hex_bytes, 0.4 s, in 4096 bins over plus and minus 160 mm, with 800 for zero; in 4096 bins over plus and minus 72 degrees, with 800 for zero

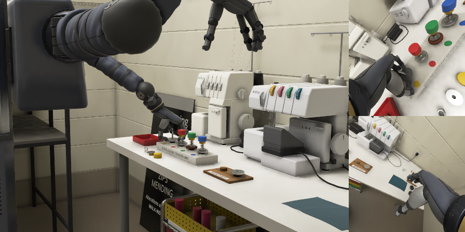R 124 -4 1038, 0 100 0, 91 0 42, 96, tips 15 -12 123, 21 106 124, 4 106 125, -13 107 122, -28 104 102. L -5 362 1732, 0 100 0, -99 0 -12, 23, tips 17 -21 107, 17 -72 108, 6 -45 62, -10 -43 56, -22 -42 51. Base. Camera 1134, 0 15 99, 100 -1 0

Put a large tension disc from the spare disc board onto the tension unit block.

8008008008008008000008008008008008008008008008008008008008008008007FD80181C800800800C517F48097FB7FE8127FC800800800800800800800800800800800800
